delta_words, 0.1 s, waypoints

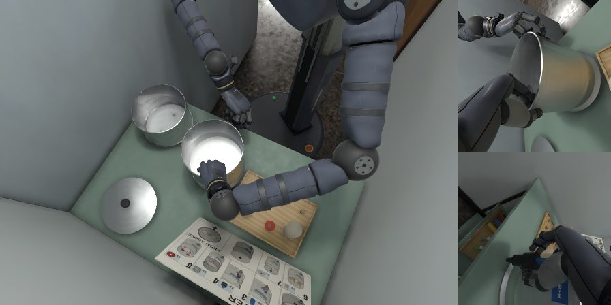R -29 879 441, -21 90 -38, 87 0 -49, 40, tips 15 19 125, 24 75 125, 7 75 126, -10 40 66, -22 39 59. L -116 821 214, -47 88 5, -10 0 -99, 0, tips 15 -41 124, 23 -54 125, 6 -54 125, -10 -43 56, -22 -42 51. Base. Camera 995, -6 94 34, 100 6 0

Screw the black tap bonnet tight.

R up 1 away 1 close 14t500507500i500493500m500491499r500500500l500500499 L up 1 away 1 tipaway 0t503480491i499506498m499511494r500500500l500500500 B500500500
